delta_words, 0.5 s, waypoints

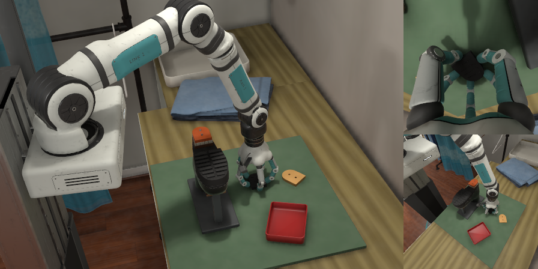R 63 1162 1340, 0 100 0, -20 0 98, 57, tips 0 -39 146, 31 -9 146, 22 28 146, -21 28 146, -32 -10 146. Base. Camera 1988, -6 59 81, 100 9 0

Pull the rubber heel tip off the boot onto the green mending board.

R up 25 tipaway 0 open 22t500488500i517494500m507511500r493510500l484494500 B500500500
